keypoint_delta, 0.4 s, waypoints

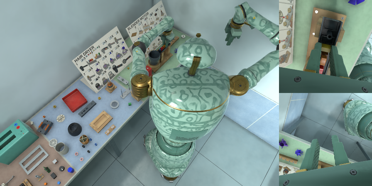R 502 867 855, 0 100 0, -3 0 -100, 25. L 155 1094 1061, -1 100 -1, 76 0 -66, 17. Base. Camera 2029, -3 86 50, 100 4 0

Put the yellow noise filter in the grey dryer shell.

R500500500 L500501501508499492492499507 B500500500
